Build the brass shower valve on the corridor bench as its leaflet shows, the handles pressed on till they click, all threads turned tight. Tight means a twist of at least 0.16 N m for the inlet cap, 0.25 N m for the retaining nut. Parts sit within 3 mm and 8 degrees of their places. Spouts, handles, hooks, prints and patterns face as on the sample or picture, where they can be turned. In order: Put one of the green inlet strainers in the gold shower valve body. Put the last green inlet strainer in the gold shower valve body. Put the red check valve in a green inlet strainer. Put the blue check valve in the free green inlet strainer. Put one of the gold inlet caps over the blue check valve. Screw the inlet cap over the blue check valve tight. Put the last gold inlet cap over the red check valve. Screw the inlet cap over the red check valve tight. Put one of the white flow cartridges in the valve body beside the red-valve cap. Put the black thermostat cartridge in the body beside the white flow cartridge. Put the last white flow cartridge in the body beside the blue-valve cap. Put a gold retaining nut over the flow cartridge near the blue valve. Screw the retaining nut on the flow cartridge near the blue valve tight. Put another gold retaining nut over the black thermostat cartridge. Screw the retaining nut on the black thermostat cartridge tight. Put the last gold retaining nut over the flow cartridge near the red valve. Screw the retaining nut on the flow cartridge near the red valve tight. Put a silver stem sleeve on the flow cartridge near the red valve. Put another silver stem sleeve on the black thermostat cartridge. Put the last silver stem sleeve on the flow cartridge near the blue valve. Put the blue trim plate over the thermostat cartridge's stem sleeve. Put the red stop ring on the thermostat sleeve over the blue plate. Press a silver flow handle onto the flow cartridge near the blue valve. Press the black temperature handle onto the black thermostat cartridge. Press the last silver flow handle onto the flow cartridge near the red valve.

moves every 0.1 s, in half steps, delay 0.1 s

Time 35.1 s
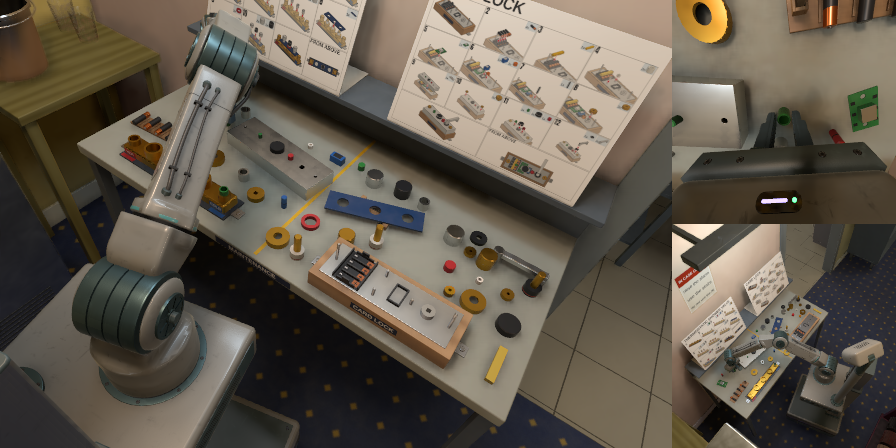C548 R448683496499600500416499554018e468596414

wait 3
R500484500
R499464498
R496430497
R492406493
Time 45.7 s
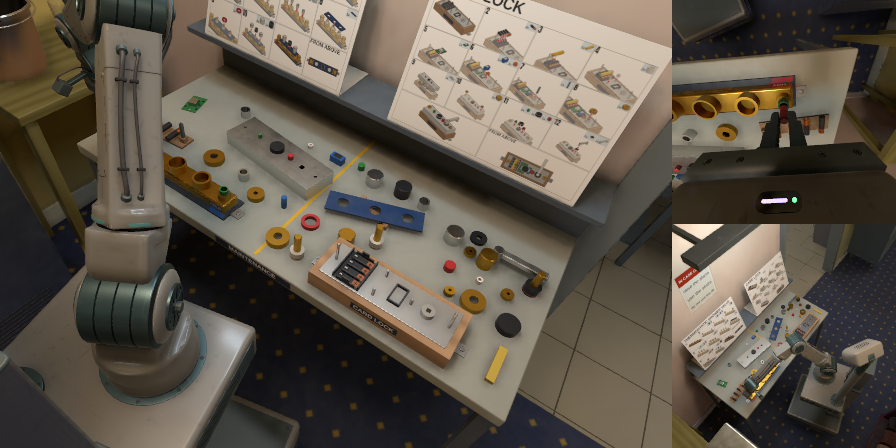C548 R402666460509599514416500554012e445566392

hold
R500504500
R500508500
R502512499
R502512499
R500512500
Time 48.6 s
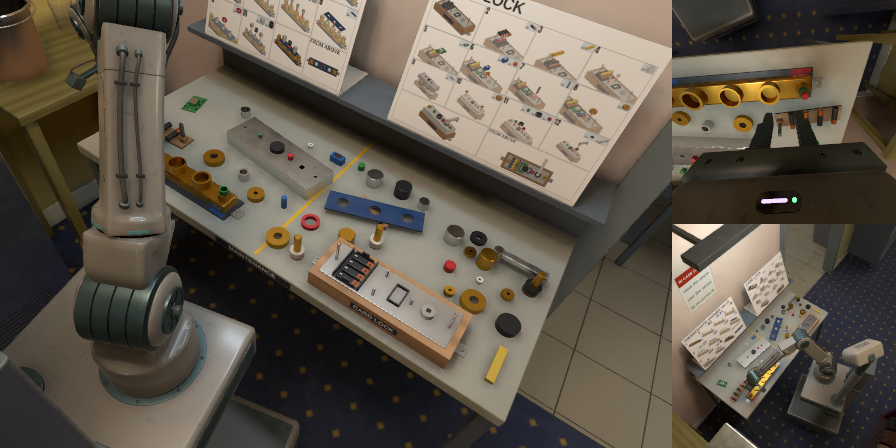C548 R414659455508599512415500553031e450561385

R625498454493500504500
R623500453495500503500
R624500452495500503500
R624500452493500504500
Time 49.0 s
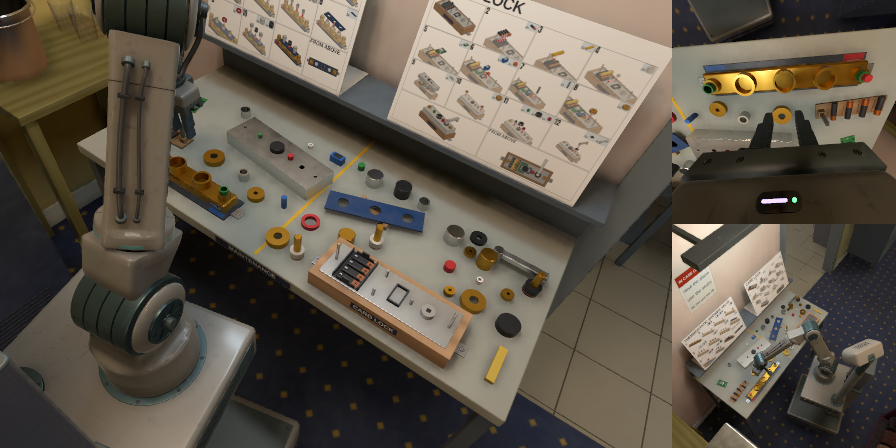C548 R439658446505600508415500553031e460554372

R624500452493500504500
R624500452495500503500
R623500450495500503500e531494460
R624504452495500503500
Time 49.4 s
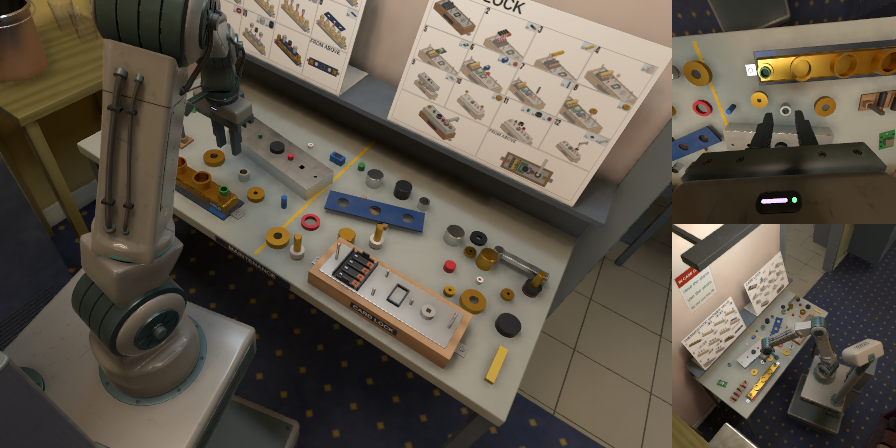C548 R468658435502600504415500553031e467551359

R621514454493500504500
R604540461
R581566469496500502500
R547572481
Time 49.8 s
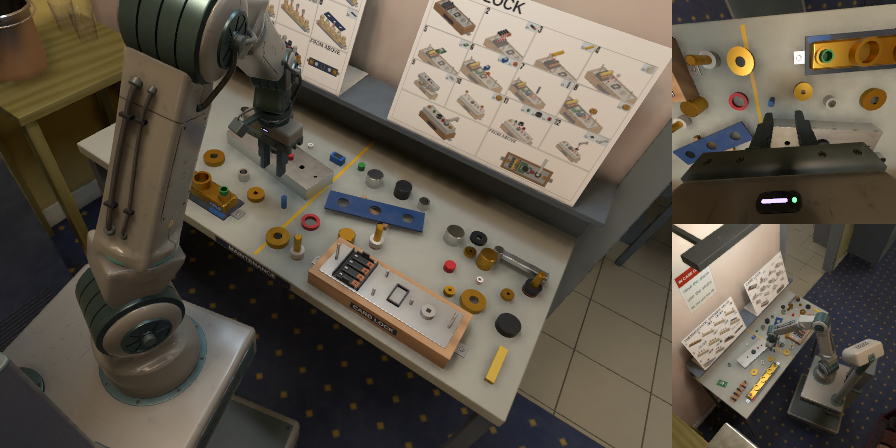C548 R488664427500600501415499553031e474552357

R518560492
R502534499
R500514500
R500502500
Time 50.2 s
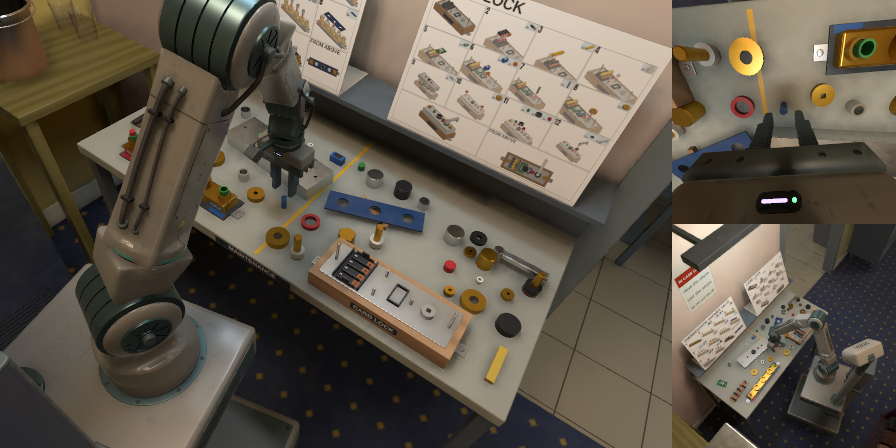C548 R492674426499600500415499553031e481555362

R500500500
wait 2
R500506500
R500512500
R500524500
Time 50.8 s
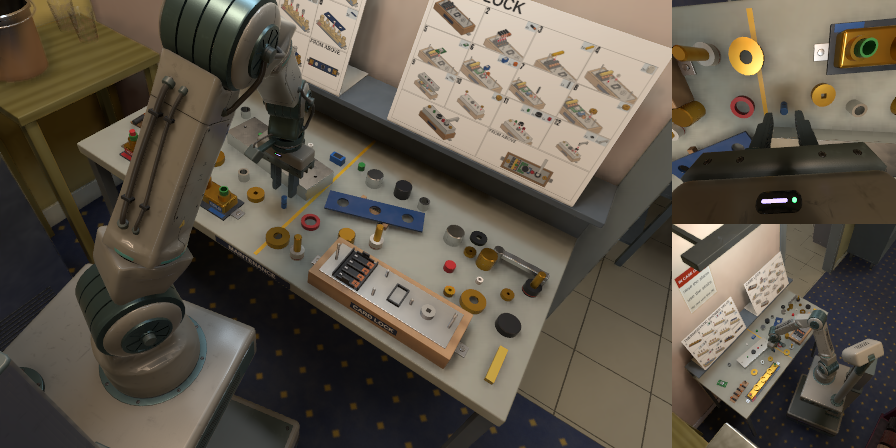C548 R492674426500600501415499553031e481556362

R500530500
R500526500
R500518500
R500508500
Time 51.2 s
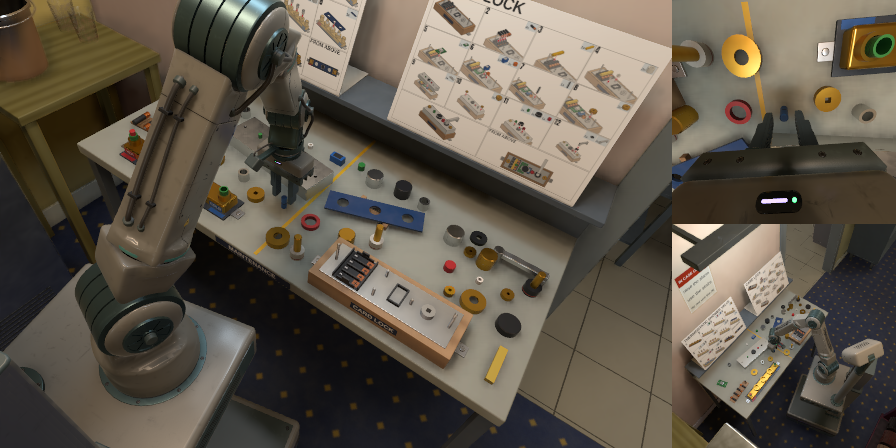C548 R492680426499600500415499553031e483558365

hold
hold
R500500500500500500469
hold
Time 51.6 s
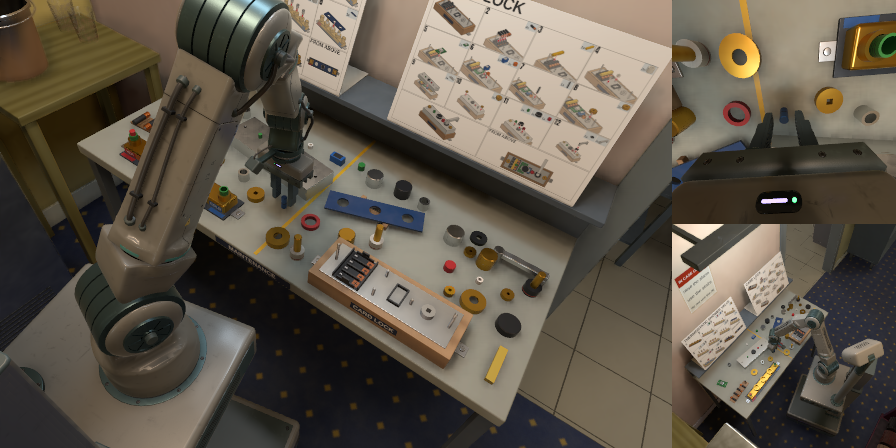C548 R492681426500600500415499553031e483558366

hold
hold
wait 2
R500484500
R500464500
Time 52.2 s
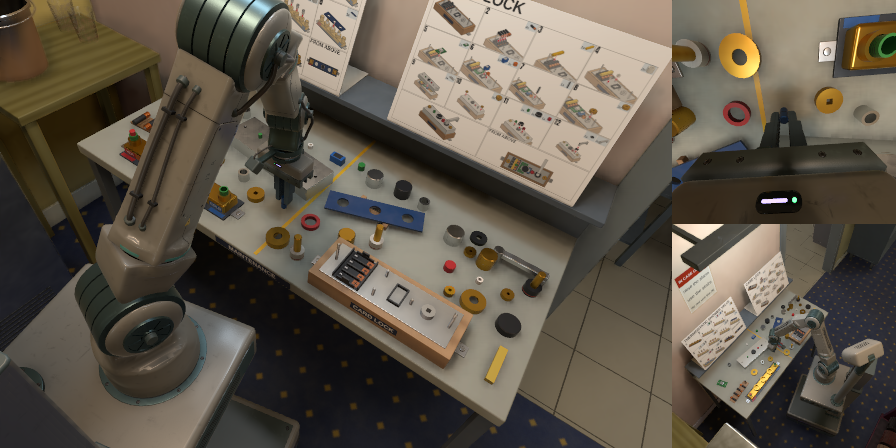C548 R492681426500600500415499553012e483558366

R497432499
R487406498
R468392495
R442396493
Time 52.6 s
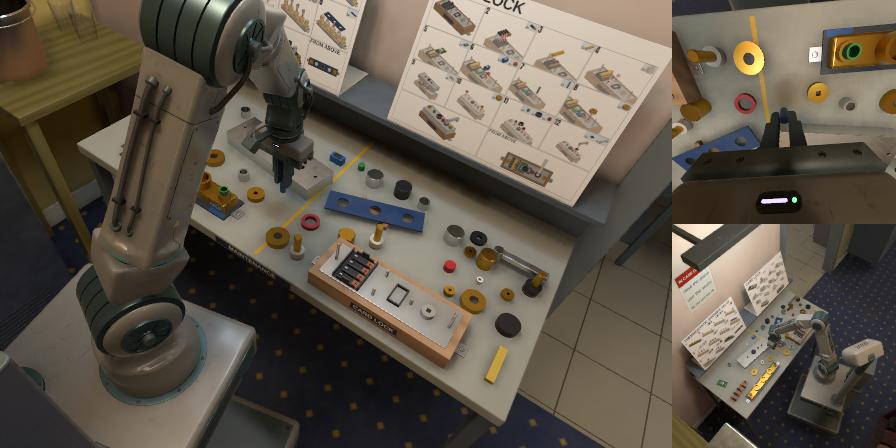C548 R491665425500600501415499553012e477553359

R408428491
R385468490
R384516488498500501500
R403550489e500504516
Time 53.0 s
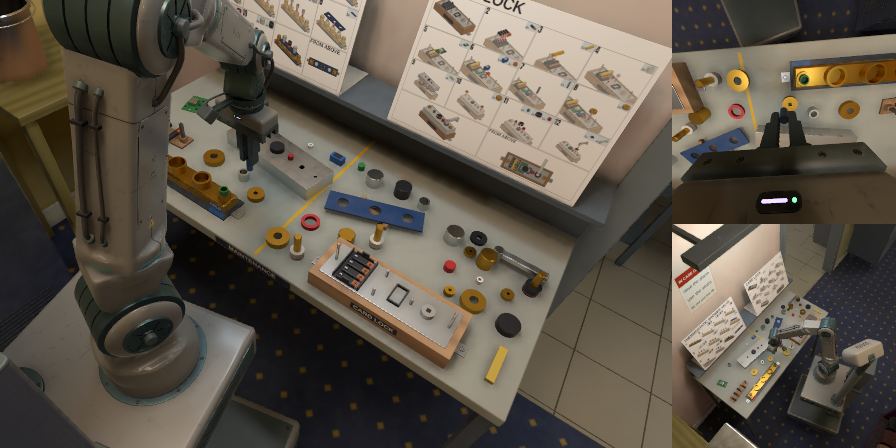C548 R471653423500600500415500553012e462547350

R440562494
R474556498
R493534499
R500514500
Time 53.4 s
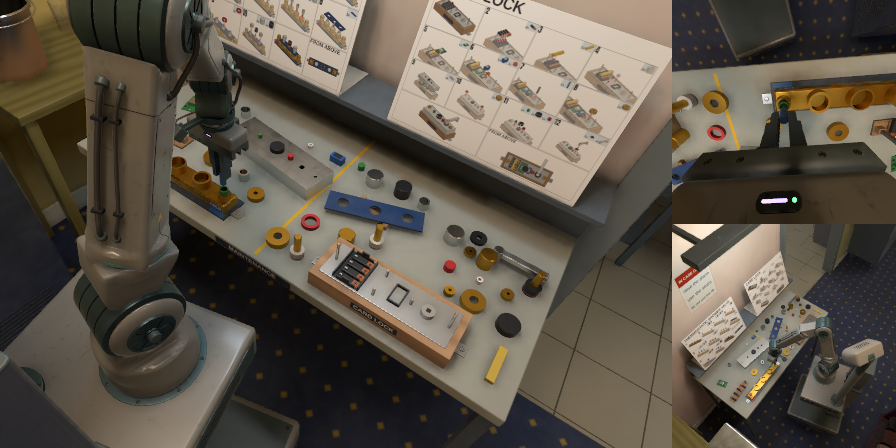C548 R460665422500600500415500553012e464549355

R502502499
hold
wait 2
R500502500
R500508500
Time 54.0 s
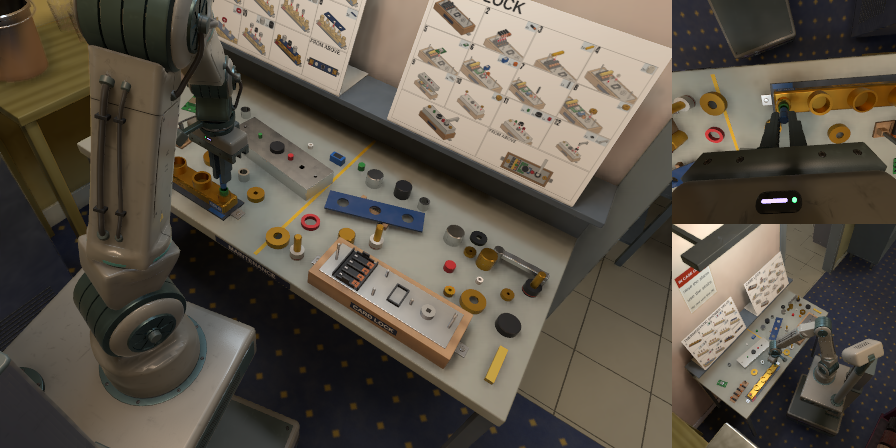C548 R460666422500600500415500553012e465549356

R500512500
R502512499
R502512499
R500512500
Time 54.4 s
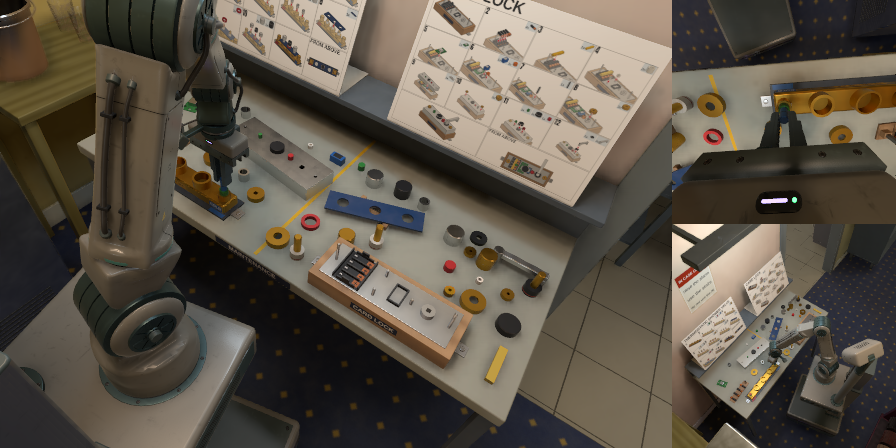C548 R461668422500600500415500553012e466550357

R498512501
R500512500
R500512500
R500512500
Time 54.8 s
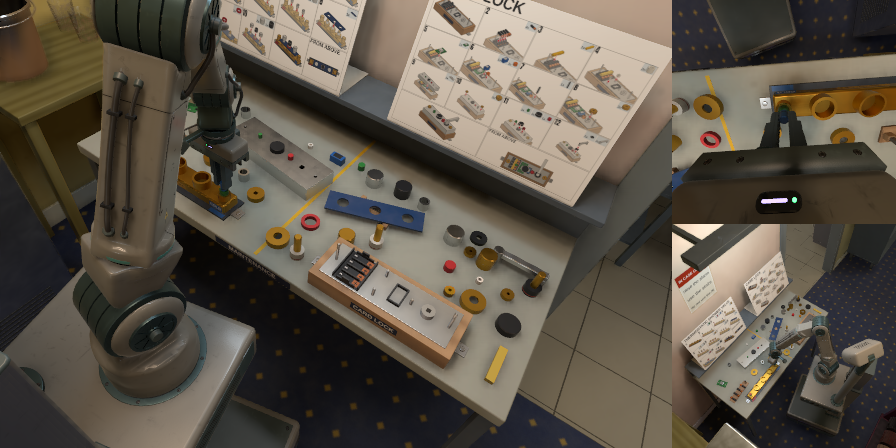C548 R460670422500600500415500553012e467550359

R500512500
R500510500
hold
hold
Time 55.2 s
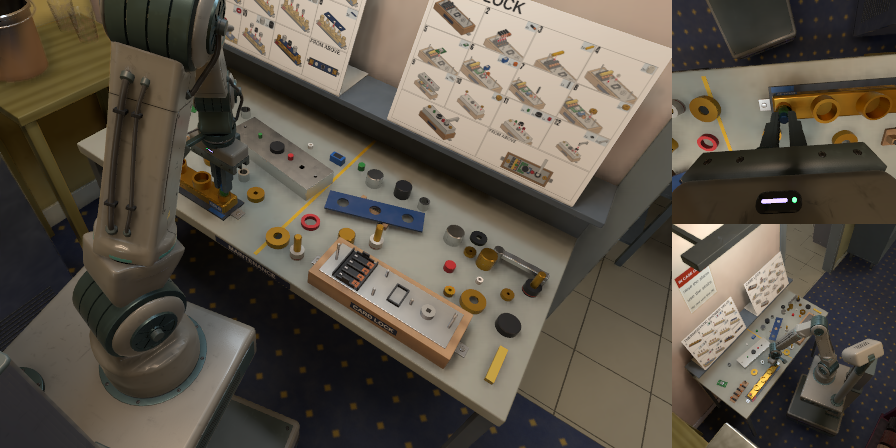C548 R460673422500600500415500553012e468551360

R500500500500500500519
hold
hold
hold
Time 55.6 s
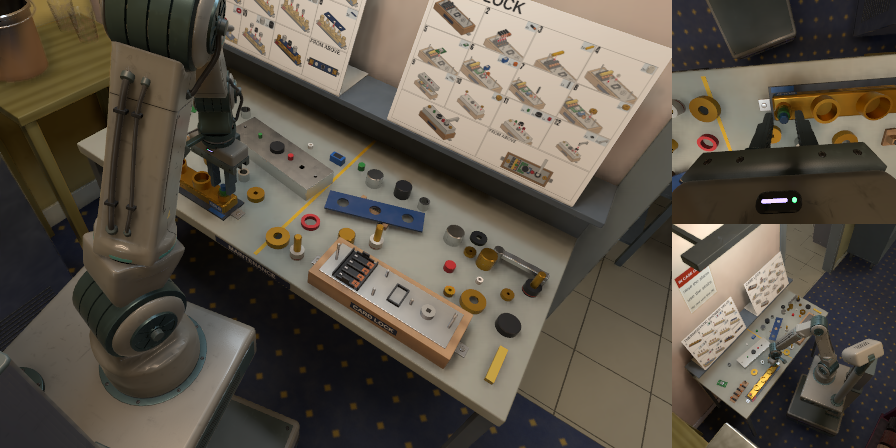C548 R460673422500600500415500553031e468551361

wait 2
R502484499
R504466498500498500503
R521442493500496500500
R548432487500494500503
R582444475500488500500
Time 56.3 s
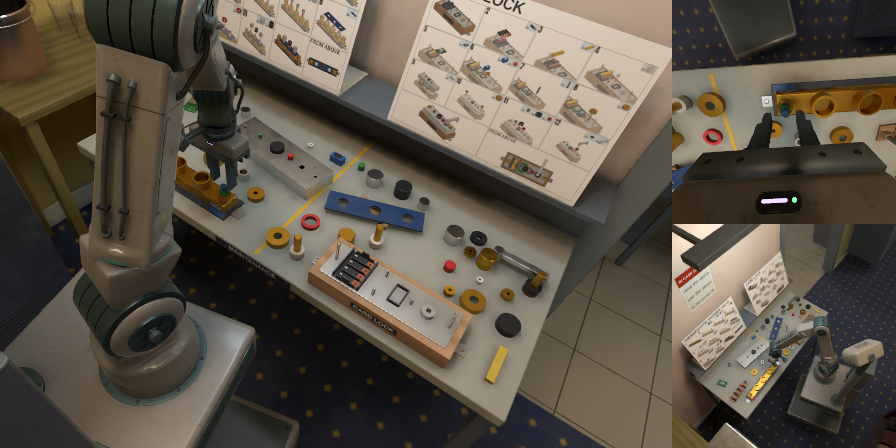C548 R462666421500600500415500552034e465549356

R610468467500484500504
R626488463500482500500
R629496461499482498504
R626500460499480498500
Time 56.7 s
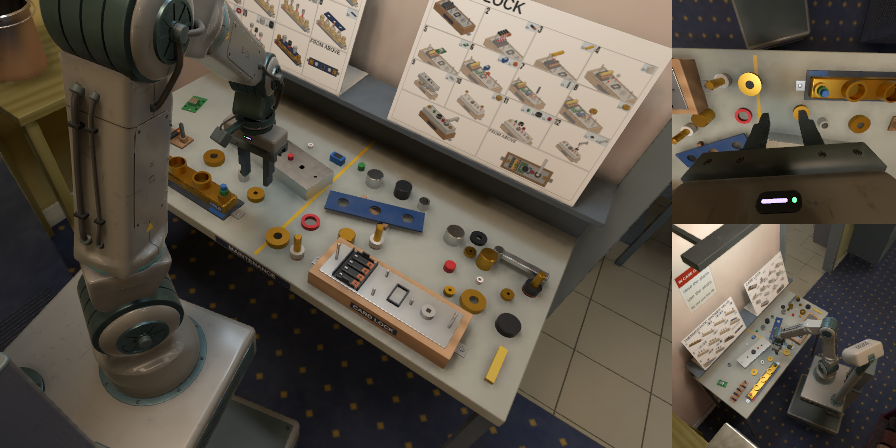C548 R482658416499600500410499543041e464547347

R627500462499480498504
R627504462500480500500e560512492
R623512462500482500503e569518492
R608538468500484500500
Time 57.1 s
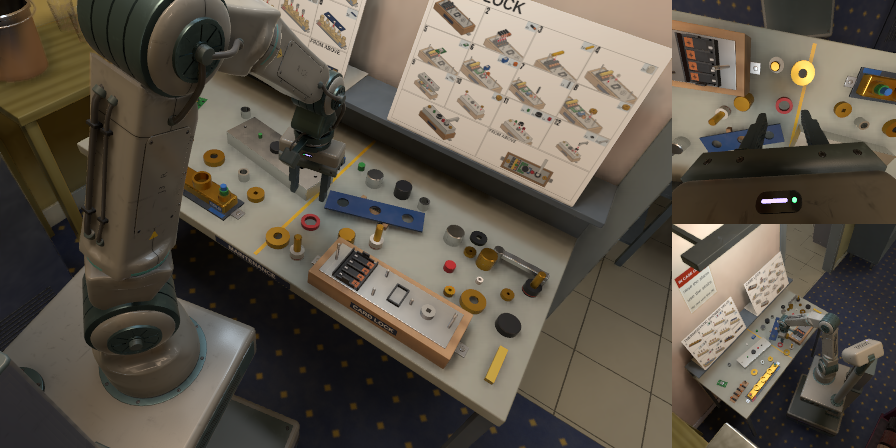C548 R508658408500600500405500530049e473549346

R586562473499488498500
R551570485499492498500
R520558496
R501534502
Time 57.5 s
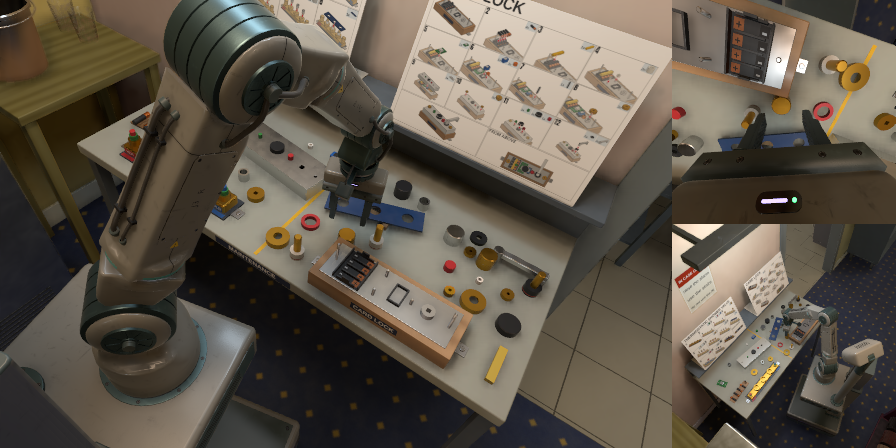C548 R527669402499600500402499522052e488554347

R498514501
hold
hold
R500500500
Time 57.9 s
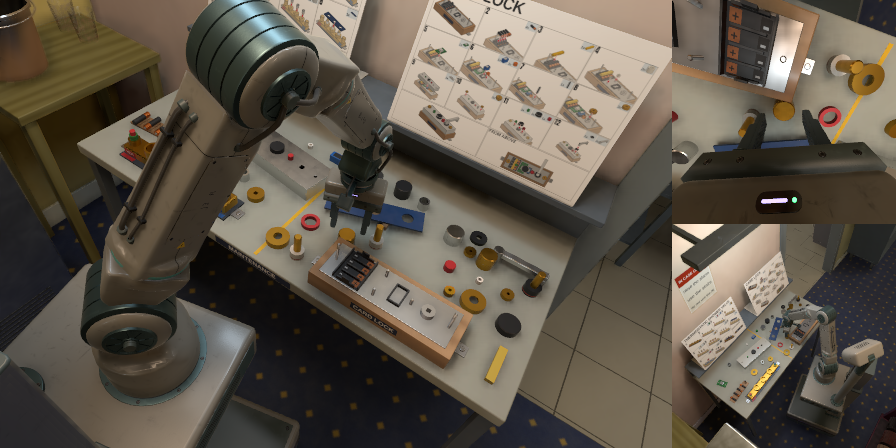C548 R527673402500600500402500521052e490556348

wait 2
R500508500
R500518500
R500532500
R499540498
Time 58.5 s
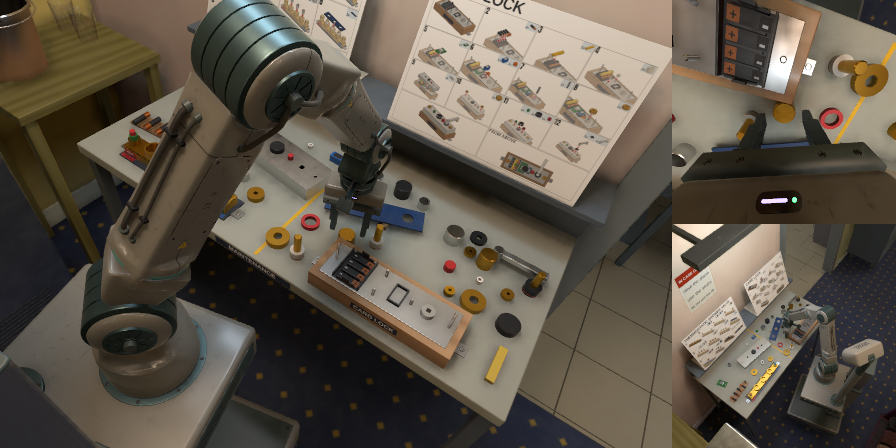C548 R527676402500600500402500521052e491557349

R499538498
R500526500
R500512500
R500504500
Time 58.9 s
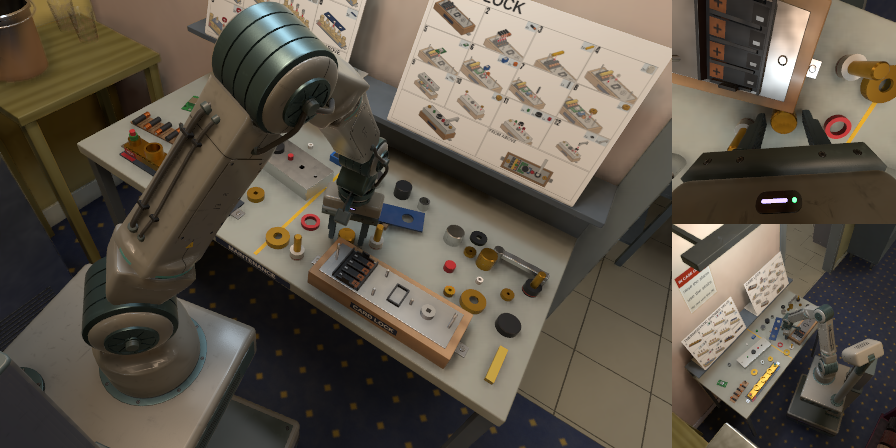C548 R527683402500600500402500521052e495559351

hold
R500500500500500500460
R500500500500500500460
R500500500500500500460
R500500500500500500490
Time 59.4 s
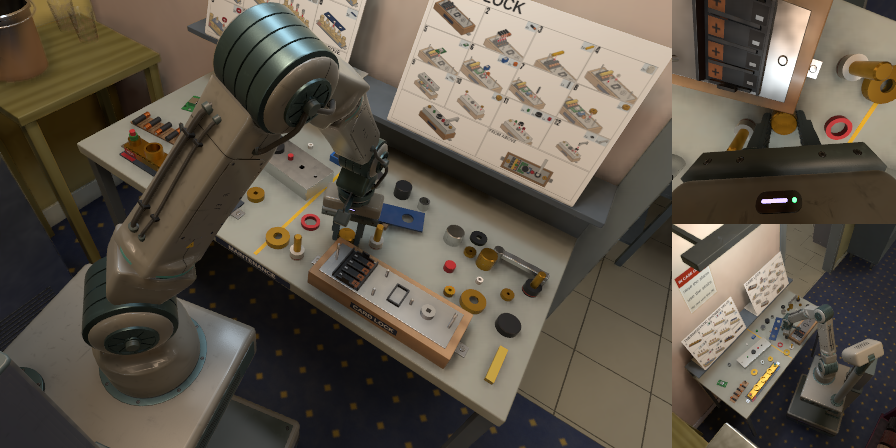C548 R527683402500600500402500521035e495559352

R500500500500500500490
R500500500500500500490
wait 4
R500484500
R500464500500498500500
R496432502500494500500
R489408504500484500500
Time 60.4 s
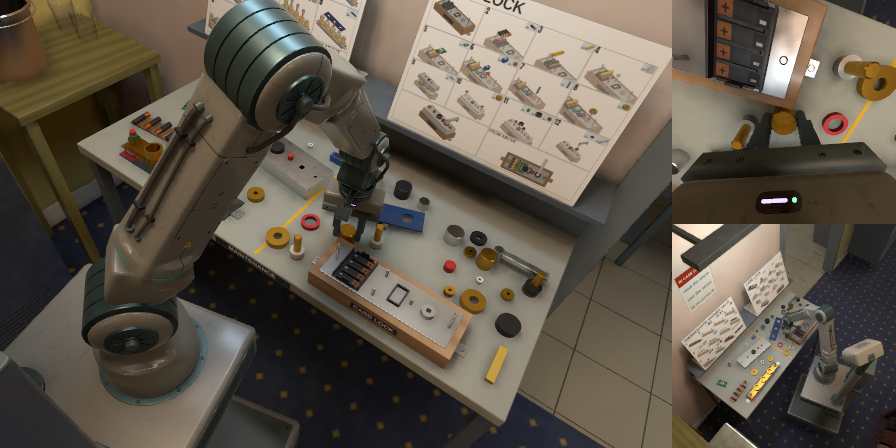C548 R527678402500600500402500520035e494558350

R471394509500454500500
R452398513500424500500
R437426519500400500500
R430458522498390501500e461484483
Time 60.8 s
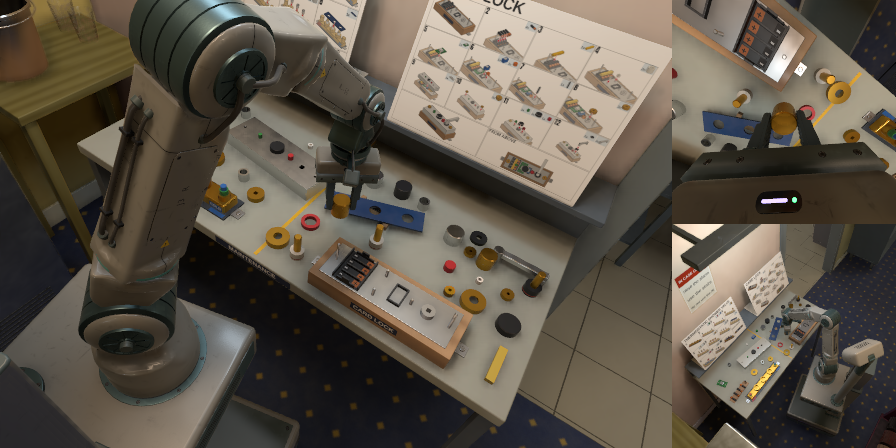C548 R520658404500600500402500482035e481551344

R428482523498384501500e476492490
R429494521500384500500e482494492
R427500522501384502500
R427500522500384500500
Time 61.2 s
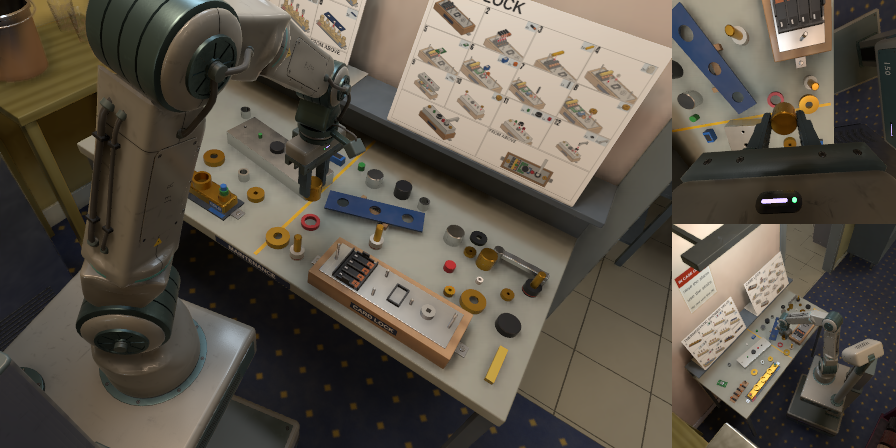C548 R505654409501600500446500416035e474549342

R427500522500384500500
R427500522500384500500
R427500522501384502500
R427500522499386503500e521506500
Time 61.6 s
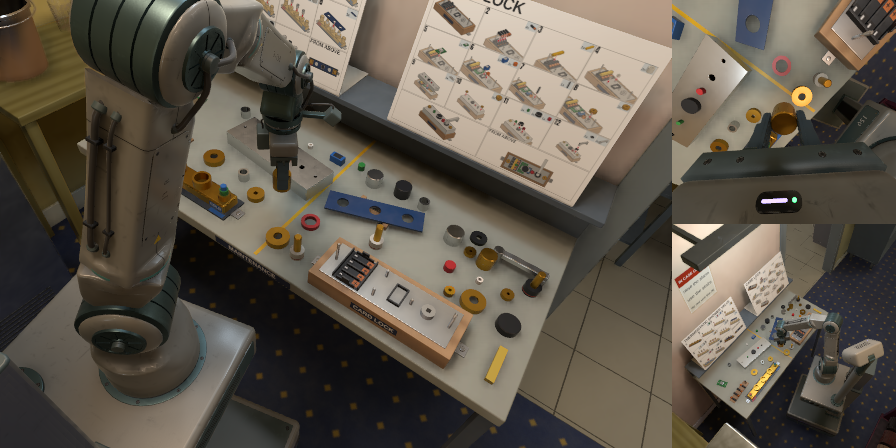C548 R490654413501600500525500403035e471548341

R427500522500386500500e535510501
R427500522500384500500e544514505
R427504522501384502500e552518515
R429512521499386503500e578532526
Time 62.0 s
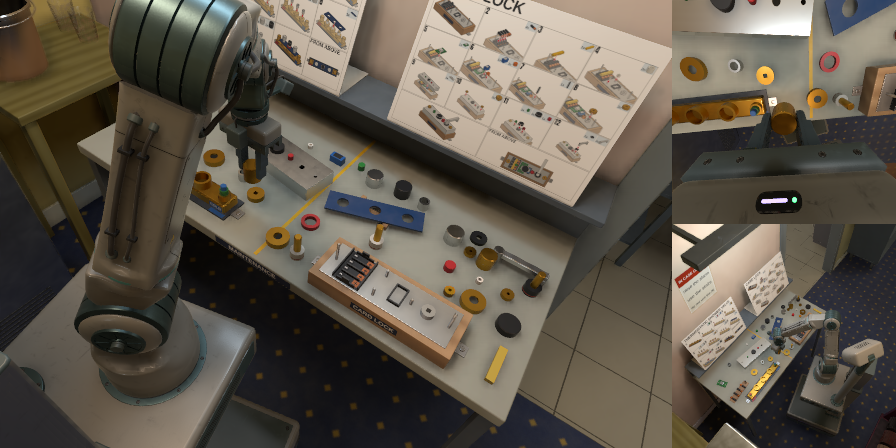C548 R475654418501600500588499453035e477550342

R434526520500392500500e615558544
R442538518500404500500e629582561
R460546515501436502500e592570559
R477548508501468502500e542540543
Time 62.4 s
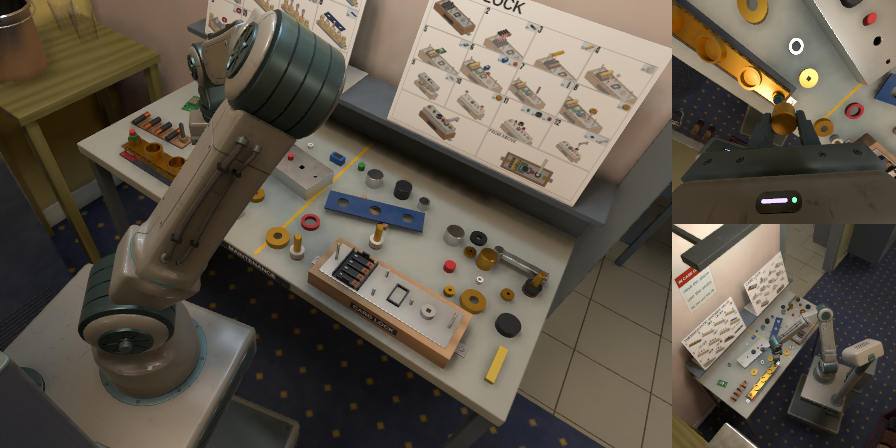C548 R462660421500600500597500524035e497560350

R491532500
R499512498500498500500
hold
R500500500
